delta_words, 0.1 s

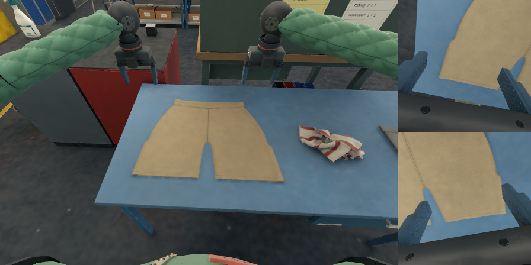R 223 414 596, 0 100 0, 100 0 -1, 97. L -218 414 595, 0 100 -1, 100 0 -2, 97. Base. Head 0 50. Camera 1518, 0 77 64, 100 0 0

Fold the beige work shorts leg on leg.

R right 12 down 11 near 23 tipaway 0 L right 39 down 11 away 22 tipaway 0 B500500500
